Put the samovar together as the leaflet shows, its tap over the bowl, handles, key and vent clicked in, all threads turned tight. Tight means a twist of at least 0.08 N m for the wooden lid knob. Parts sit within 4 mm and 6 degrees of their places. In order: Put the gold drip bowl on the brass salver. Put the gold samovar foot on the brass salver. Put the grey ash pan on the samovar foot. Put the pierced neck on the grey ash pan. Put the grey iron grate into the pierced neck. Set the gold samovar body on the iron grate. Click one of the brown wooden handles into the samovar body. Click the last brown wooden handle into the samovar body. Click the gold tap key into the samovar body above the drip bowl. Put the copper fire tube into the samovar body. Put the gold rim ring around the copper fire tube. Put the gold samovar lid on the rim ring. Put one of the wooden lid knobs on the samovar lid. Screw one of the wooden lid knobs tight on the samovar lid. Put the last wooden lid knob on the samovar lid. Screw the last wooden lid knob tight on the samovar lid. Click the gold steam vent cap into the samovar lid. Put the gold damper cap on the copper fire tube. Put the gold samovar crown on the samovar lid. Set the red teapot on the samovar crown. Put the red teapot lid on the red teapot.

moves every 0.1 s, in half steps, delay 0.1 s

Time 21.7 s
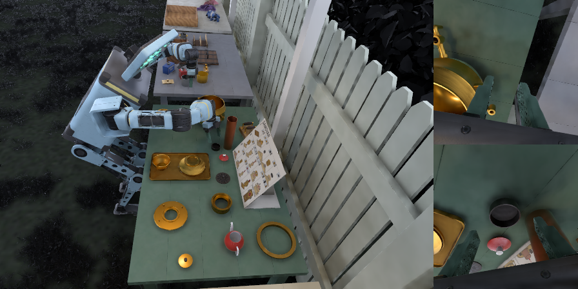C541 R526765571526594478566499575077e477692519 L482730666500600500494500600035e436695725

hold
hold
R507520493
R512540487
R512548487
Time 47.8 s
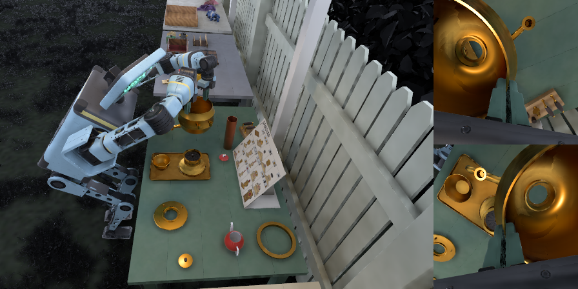C541 R483703548501600501555499583003e458661477 L506704583499600500555500583003e449675630

B495476500
B496480500
B497483501
B497487501
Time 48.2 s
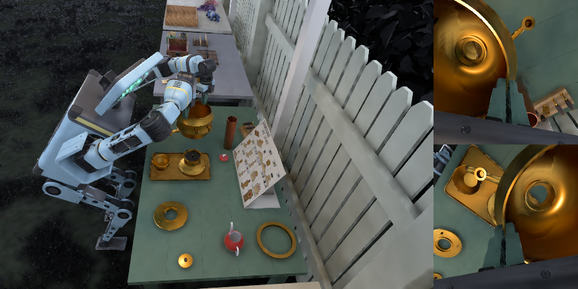C541 R482703538501600501555498583003e457661467 L505704573500600500555500583003e447675619

B498492500
B499496500
hold
hold
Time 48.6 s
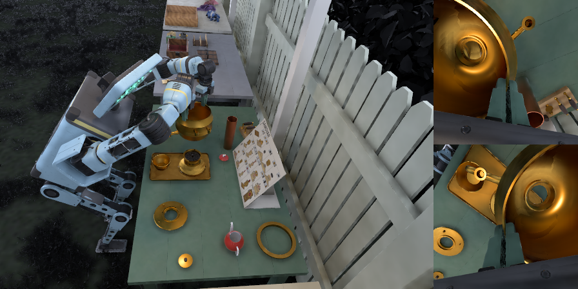C541 R481703535501600501555498583003e456661463 L504704570500600500555500583003e446675615

hold
hold
R495498487500506500500 L502498483500506500500
R492502473500510500500 L506502464500510500500
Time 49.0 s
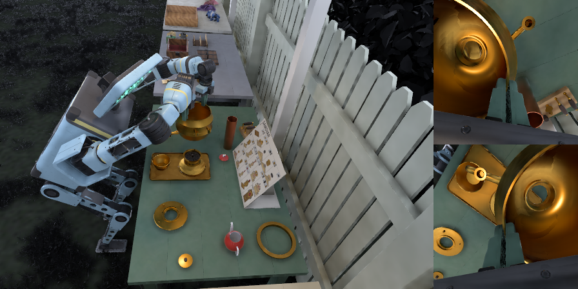C541 R481703535501600501555498583003e456661463 L504704570500600500555500583003e446675615

R489506459500516500500 L508504445500516500500
R486508454500520500500 L511506436500520500500
R486510451500522500500 L510508430500522500500
R488510451499522501500 L512510429501522499500
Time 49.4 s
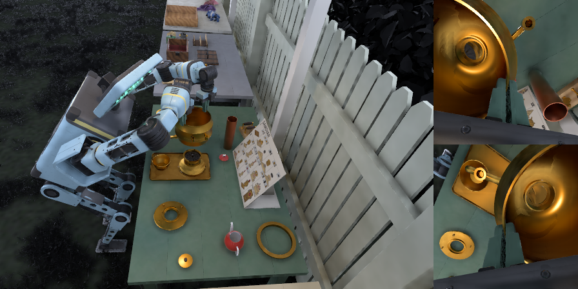C541 R479705526502600502566498575003e456661454 L506707558499600500566500575003e450676607

R489510454499520501500e506518453 L510510430501522499500e512502440
R490508458500518500500 L509506437500520500500e508500445
R492506468500516500500 L508504450500516500500e506500453
R494502478499510501500 L505502466500512500500e502502469
